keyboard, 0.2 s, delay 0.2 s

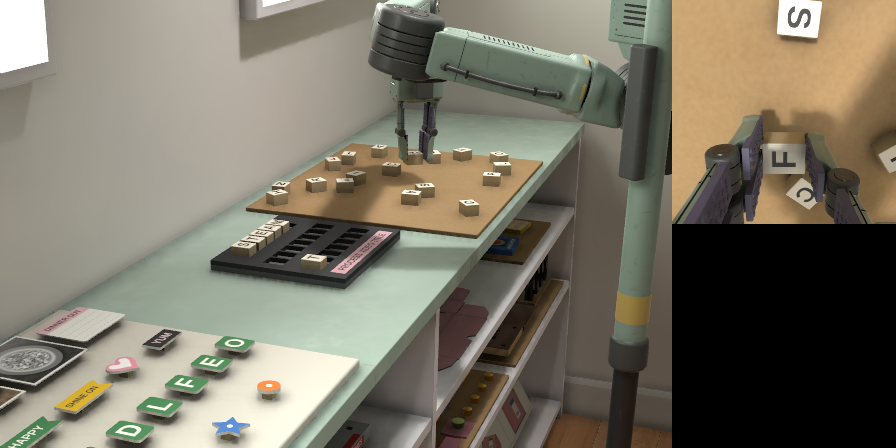R 141 476 1953, 0 100 0, -96 0 -27, 29. Base. Camera 547, 0 30 95, 100 0 0

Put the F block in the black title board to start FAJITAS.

> a27 r1 s52 q17 x29
